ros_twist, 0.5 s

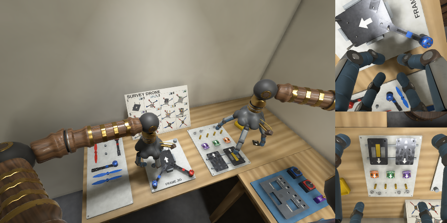R 475 -381 231, 0 0 -100, 71 71 0, 195, tips 0 -110 179, 109 0 179, 0 109 179, -109 0 179. L 543 73 105, 0 1 -100, -94 -34 0, 41, tips 0 30 179, 30 0 178, 0 -30 179, -30 0 179. Base. Camera 116 170 852, 68 -28 -68, -33 -94 6

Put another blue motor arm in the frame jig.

right_twist: {linear: {x: 0.000, y: 0.000, z: 0.000}, angular: {x: 0.00, y: 0.00, z: 0.00}}
right_gripper: {position: 0.195}
right_thumb: {thumb_x: 0.000, thumb_y: 0.000, thumb_z: 0.000}
right_index: {index_x: 0.000, index_y: 0.000, index_z: 0.000}
right_middle: {middle_x: 0.000, middle_y: 0.000, middle_z: 0.000}
right_ring: {ring_x: 0.000, ring_y: 0.000, ring_z: 0.000}
left_twist: {linear: {x: 0.114, y: 0.226, z: -0.047}, angular: {x: -0.01, y: -0.01, z: 0.28}}
left_gripper: {position: 0.041}
left_thumb: {thumb_x: 0.000, thumb_y: 0.000, thumb_z: 0.000}
left_index: {index_x: 0.000, index_y: 0.000, index_z: 0.000}
left_middle: {middle_x: 0.000, middle_y: 0.000, middle_z: 0.000}
left_ring: {ring_x: 0.000, ring_y: 0.000, ring_z: 0.000}
cmd_vel: {linear: {x: 0.000, y: 0.000}, angular: {z: 0.000}}
